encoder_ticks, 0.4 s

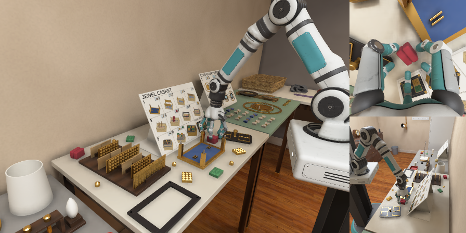R joints 26 31 115 0 34 -10, 486 -208 48, 0 0 -100, 96 -28 0, 70, tips 0 -43 147, 40 -13 147, 25 35 147, -25 35 147, -41 -13 147. Torso joints 665. Base. Camera 290 831 518, 35 -87 -35, -92 -38 5
2345,2403,3355,2050,2435,1932,70,0,-43,147,40,-13,147,25,35,147,-25,35,147,-41,-13,147,665,0,0,2048

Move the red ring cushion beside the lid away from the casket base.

2349,2443,3358,2047,2387,1931,70,0,-43,147,41,-13,146,25,35,146,-25,35,146,-41,-13,146,665,0,0,2048
